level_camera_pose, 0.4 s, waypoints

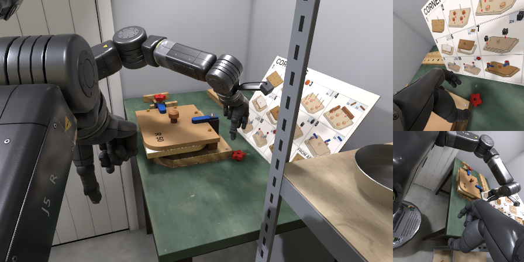R -142 268 346, 0 100 0, 3 0 100, 35, tips 15 12 124, 15 81 125, 6 43 75, -10 40 67, -21 39 59. L 125 387 740, 0 100 -1, -42 -1 -91, 62, tips 15 -8 124, 24 -85 126, 6 -85 125, -10 -40 66, -21 -39 60. Base. Camera 492, 0 47 88, 100 -1 0
R464567336500600500503500600035t500500500i500500500m500500500r500500500l500500500 L531597435500600499458499409062t500500500i500500500m500500500r500500500l500500500 B500500500

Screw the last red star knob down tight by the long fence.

R464567337500600500503500600035l501499500 L533609433500600499466499406062i500499500l500500499
